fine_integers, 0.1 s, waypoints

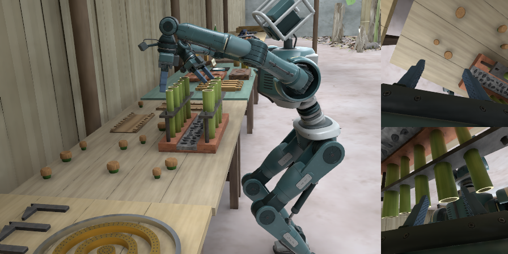R 379 -127 996, -59 38 -71, -55 -83 1, 66. L 585 379 1075, 18 -1 -98, 3 -100 2, 77. Base. Camera 546 1765 1350, -4 -95 -30, -100 5 -5
37876,-12675,99552,-26067,7883,10833,6586,58506,37856,107462,31116,435,2760,7656,0,0,0

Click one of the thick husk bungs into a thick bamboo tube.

40236,-13904,101644,-25757,9971,9747,6586,58551,37861,107474,31127,271,2794,7656,24,-6,1
